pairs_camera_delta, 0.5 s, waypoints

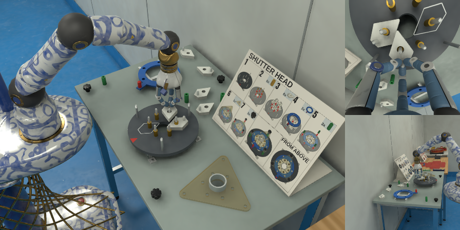R -10 -46 1354, 1 76 65, -75 -42 50, 5, tips 0 -10 146, 10 5 146, -9 5 146. Base. Camera 994, -4 -72 -69

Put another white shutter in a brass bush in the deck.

position x=+1 y=+11 z=+13 rotation rx=-0.1 ry=-0.5 rz=-0.5 grip=-5 thumb thumb_x=+0 thumb_y=+8 thumb_z=-4 index index_x=-10 index_y=-7 index_z=-7 middle middle_x=+11 middle_y=-5 middle_z=-6 | base forward=+0 left=+0 turn_left=+0.0
